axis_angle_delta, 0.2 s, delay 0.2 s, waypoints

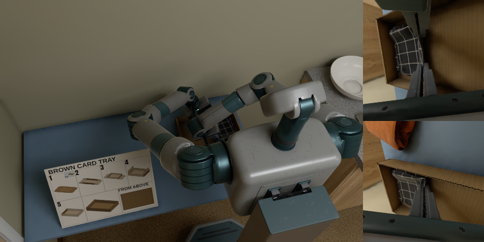R 505 -15 33, 25 -51 -82, 16 86 -48, 3. L 595 -15 34, -12 -51 -85, -7 86 -51, 4. Base. Camera -386 438 1550, 55 -17 -82, -24 -97 4

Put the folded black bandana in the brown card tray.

right position: 0.0 0.0 0.0; rotation: -0.77 0.06 -0.63 0.6; gripper: 2.8
left position: 0.0 0.0 0.0; rotation: 0.88 -0.16 -0.45 0.9; gripper: 2.8
base: 0.0 0.0 0.0
